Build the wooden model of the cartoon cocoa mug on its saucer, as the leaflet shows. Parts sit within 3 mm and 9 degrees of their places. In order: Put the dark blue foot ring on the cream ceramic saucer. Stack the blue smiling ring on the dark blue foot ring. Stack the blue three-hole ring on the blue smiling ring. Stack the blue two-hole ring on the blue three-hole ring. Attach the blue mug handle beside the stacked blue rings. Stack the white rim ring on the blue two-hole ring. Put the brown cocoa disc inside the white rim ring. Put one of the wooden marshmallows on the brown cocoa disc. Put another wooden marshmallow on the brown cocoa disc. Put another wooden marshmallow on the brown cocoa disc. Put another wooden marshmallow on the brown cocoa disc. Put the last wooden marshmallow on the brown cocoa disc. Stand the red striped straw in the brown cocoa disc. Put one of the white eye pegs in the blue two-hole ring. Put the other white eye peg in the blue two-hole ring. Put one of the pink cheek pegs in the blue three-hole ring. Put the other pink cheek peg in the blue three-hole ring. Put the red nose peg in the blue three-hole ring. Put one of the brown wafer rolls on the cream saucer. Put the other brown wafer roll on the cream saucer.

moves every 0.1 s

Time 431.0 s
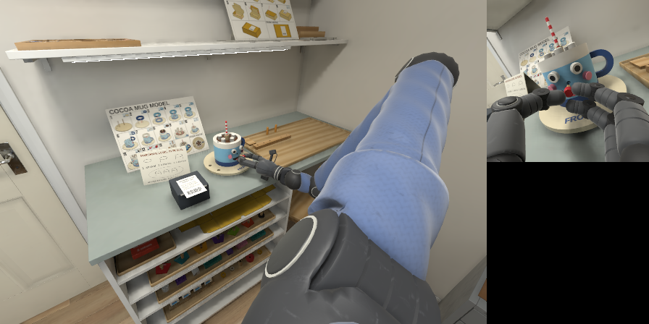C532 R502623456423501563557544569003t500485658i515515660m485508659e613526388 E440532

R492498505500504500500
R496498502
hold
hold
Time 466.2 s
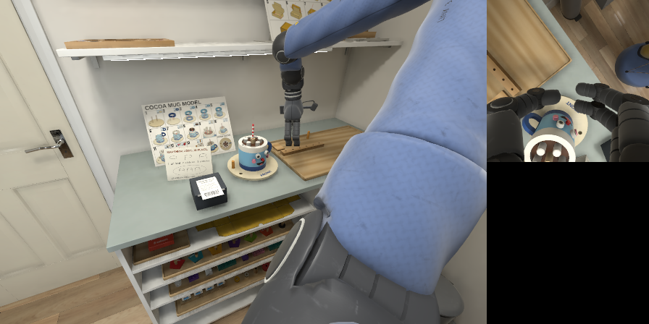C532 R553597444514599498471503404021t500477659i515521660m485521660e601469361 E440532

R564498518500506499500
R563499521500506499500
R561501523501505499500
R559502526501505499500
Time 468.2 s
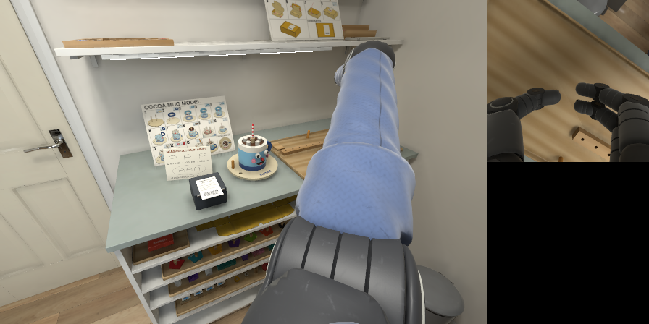C532 R645620508513599494442502419021t500477659i515521660m485521660e585520403 E440532

R506518504e498534511
R502511500501500500500e499524507
hold
R499499497
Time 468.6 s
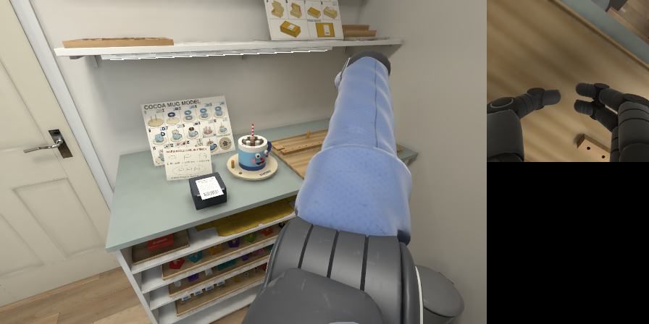C532 R647624509513599494442503419021t500477659i515521660m485521660e584526405 E440532

R499498498
hold
hold
B501499501
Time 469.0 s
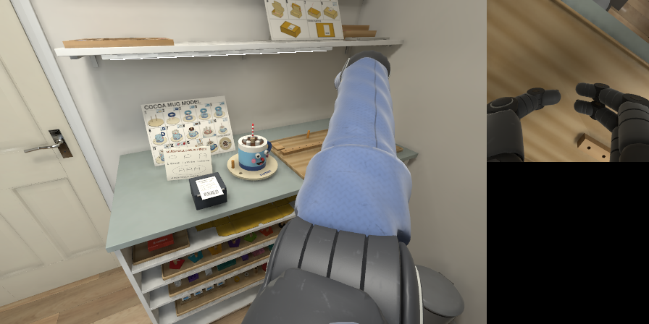C532 R647624510513599494442503419021t500477659i515521660m485521660e585526405 E440532

B505495508
B512488519
R497500499 B519481529
B523477536
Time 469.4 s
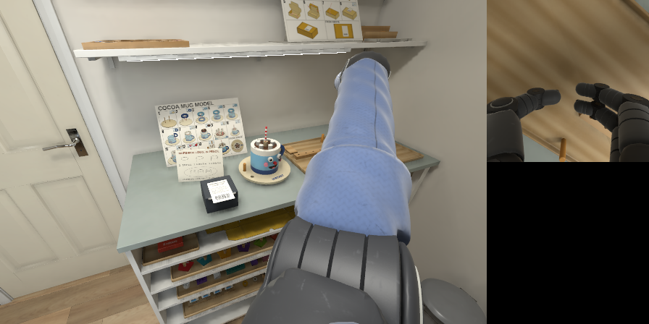C532 R646624510513599495442503419021t500477659i515521660m485521660e587526403 E440532

B524476537
B521479532
B514486523
B506494511
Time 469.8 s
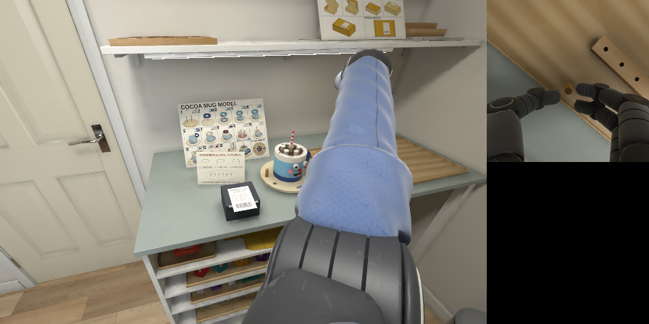C533 R647625509514599494442503419021t500477659i515521660m485521660e586525403 E440532

hold
R500497495
R497500498
hold
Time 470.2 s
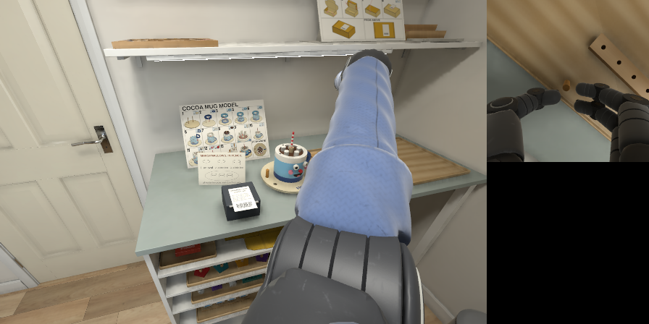C532 R646624510513599494442503419021t500477659i515521660m485521660e585525405 E440532

hold
R500498498
hold
hold
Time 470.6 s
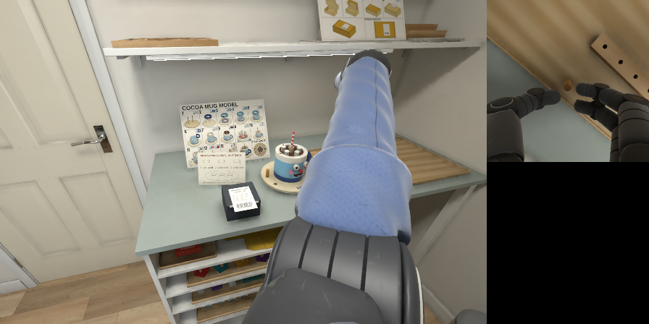C532 R646624510513599494442503419021t500477659i515521660m485521660e585526405 E440532

hold
R502506497
R504512497
R503514496
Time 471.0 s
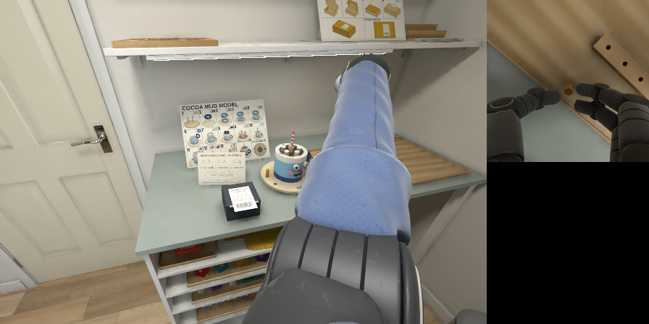C532 R648628510513599494442503419021t500477659i515521660m485521660e585528405 E440532

R500510496
R499504497
hold
hold
hold
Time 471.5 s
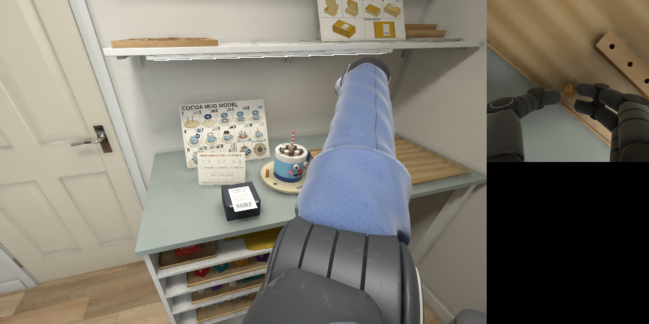C532 R648631510513599494442503419021t500477659i515521660m485521660e586529406 E440532

hold
hold
R498498496
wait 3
Rt500505500i500495500m500496500
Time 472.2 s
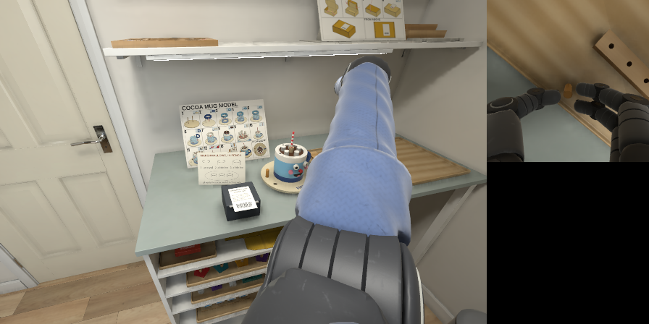C532 R648630509513599494442503419021t500477659i515521660m485521660e586529405 E440532

Rt500506500m500495500
Ri500495500m500495500
Rt500504500i500494500m500495500
Rt500503500i500495500m500495500
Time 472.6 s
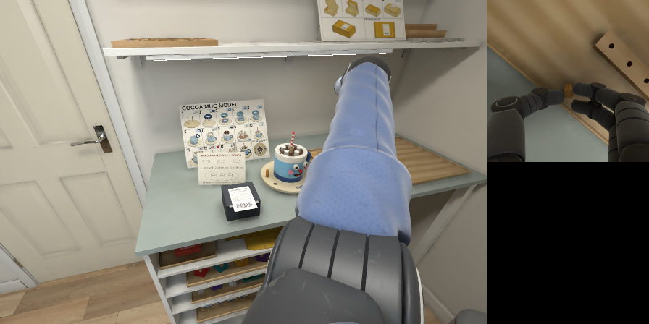C532 R648631509513599494442503419010t500483659i515516660m485516660e586529405 E440532

Rt500503500i500494500m500495500
Rt500498499i500500499m500495500
Rm500495500
Rt500501499i500498499m500498500
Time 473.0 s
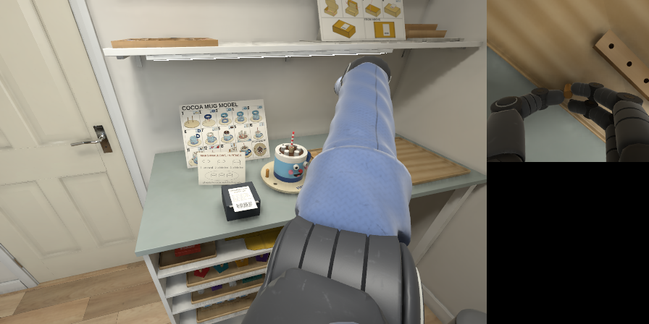C532 R648630509513599494442503419006t500483659i515514661m485511660e586529405 E440532

Rt500504499i500496499m500500499
Rt500506498i500495498m500500498
Ri500495498m500499499
R499497497i500494497
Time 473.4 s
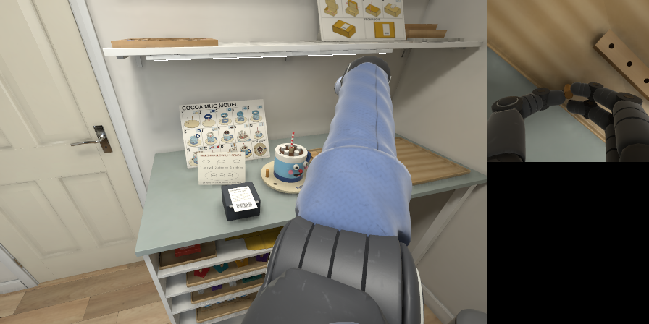C532 R648631509513599494442503419003t500485658i515513661m485509659e586529405 E440532

R499490497
R499483497
R499479497
R499481497
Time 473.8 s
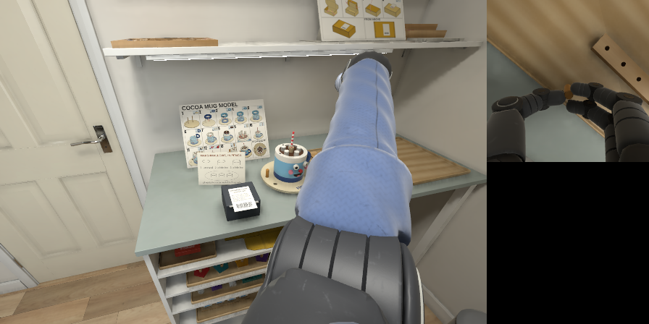C532 R647626509513599494442503419003t500485658i515513661m485508659e585526405 E440532

R499488497
hold
hold
hold
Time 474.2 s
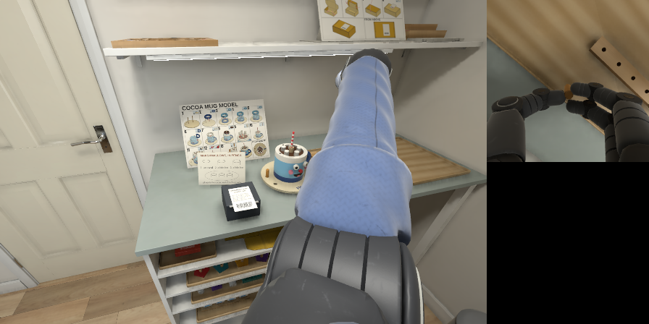C532 R647623509513599494442503419003t500485658i515513661m485508659e585525405 E440532

B497506502
B490516505
B483526508
B477535511
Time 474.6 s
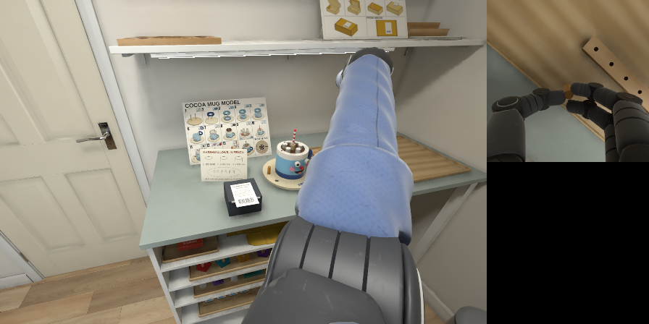C533 R648623508513599494442503419003t500485658i515513661m485508659e585524403 E440532

R498496495 B472543514
R497499496 B468549516
B466552516
B466552516
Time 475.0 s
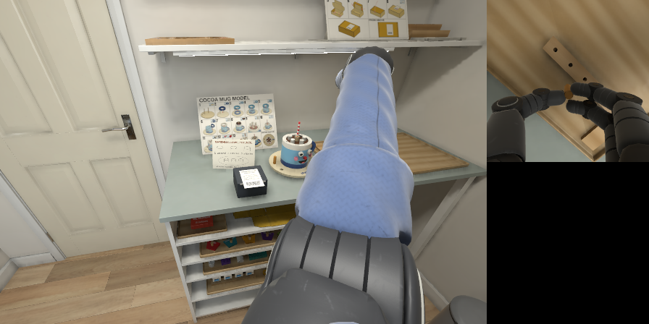C532 R647622509513599494442503419003t500485658i515513661m485508659e585524404 E440532

R500500498 B468550516
B471545515
R500499499 B476538512
R501500500 B482528509
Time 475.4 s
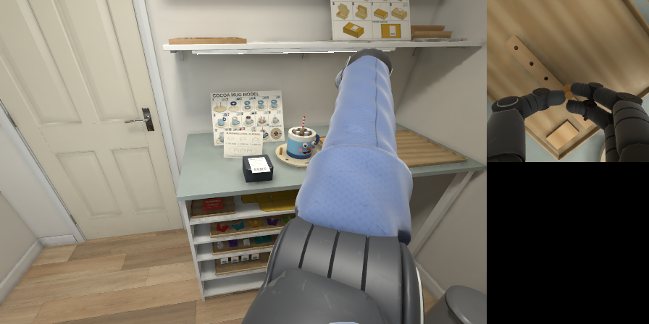C532 R647622510513599495442503419003t500485658i515513661m485508659e585525406 E440532

B488518505
hold
hold
R499498499
